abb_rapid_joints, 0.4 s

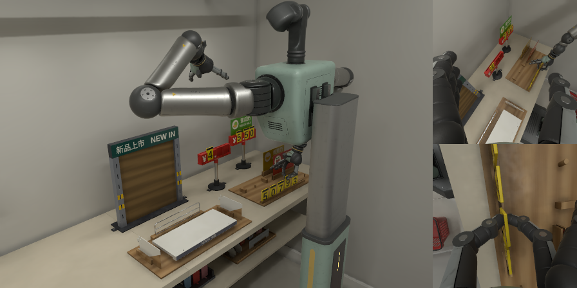R joints 39 87 -101 114 -16 -8 108, 279 -382 91, 19 30 -94, 98 -16 14, 0, tips 0 -8 144, 23 96 135, 0 7 146, -23 96 135. L joints 89 63 -40 140 -64 18 -153, 416 71 682, 37 -77 -52, -92 -40 -6, 126, tips 0 76 145, 23 -74 147, 0 -74 147, -23 -74 147. Torso joints 940. Base. Camera -582 1177 898, 62 -71 -33, -76 -65 -2
T_ROB_R: MoveAbsJ [39.4,87.0,-101.2,113.6,-16.0,-8.1,107.5], vmax, fine, tool0;
T_ROB_R: g_MoveTo 0.0;
T_ROB_R: Set_thumb [0.0,-8.2,143.8];
T_ROB_R: Set_index [23.0,96.0,134.7];
T_ROB_R: Set_middle [0.0,7.5,146.1];
T_ROB_R: Set_ring [-23.0,95.8,135.1];
T_ROB_L: MoveAbsJ [88.7,63.4,-39.7,139.7,-63.7,17.6,-153.4], vmax, fine, tool0;
T_ROB_L: g_MoveTo 126.1;
T_ROB_L: Set_thumb [0.0,75.8,144.9];
T_ROB_L: Set_index [23.0,-74.1,146.5];
T_ROB_L: Set_middle [0.0,-74.1,146.5];
T_ROB_L: Set_ring [-23.0,-74.1,146.5];
Set_torso [940.0];
Set_base [0.0,0.0,0.0];

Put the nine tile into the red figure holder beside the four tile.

T_ROB_R: MoveAbsJ [44.6,93.9,-93.9,123.5,-28.4,-8.9,113.4], vmax, fine, tool0;
T_ROB_R: Set_thumb [0.0,15.8,129.5];
T_ROB_R: Set_index [23.0,89.0,139.7];
T_ROB_R: Set_middle [0.0,-30.5,119.2];
T_ROB_R: Set_ring [-23.0,87.7,140.1];
T_ROB_L: MoveAbsJ [88.6,63.4,-39.7,139.7,-63.7,17.5,-153.5], vmax, fine, tool0;
Set_base [0.0,0.1,0.0];
